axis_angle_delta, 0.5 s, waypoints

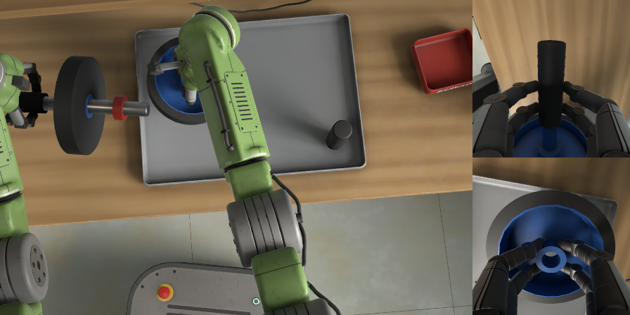R 580 42 80, 0 20 -98, 94 34 7, 16, tips 20 -16 145, 18 17 145, -18 17 145, -18 -18 145. L 484 317 190, 0 -2 -100, 100 0 0, 28, tips 18 21 146, 18 -23 146, -18 -23 146, -18 21 145. Camera 237 -100 1284, 16 3 -99, 9 -100 -2

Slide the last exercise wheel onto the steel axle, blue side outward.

right position: 1.4 0.2 4.2; rotation: 1.00 0.02 -0.01 22.6; gripper: 0.0; thumb: -0.2 3.1 -1.8; index: 0.0 -4.6 -3.3; middle: 0.1 -4.5 -3.2; ring: 0.1 4.6 -3.2
left position: 0.0 0.0 0.1; rotation: -1.00 -0.07 -0.01 0.4; gripper: 1.3; thumb: 0.0 -3.4 -1.6; index: 0.0 5.1 -3.4; middle: 0.0 5.1 -3.3; ring: 0.0 -4.9 -3.8
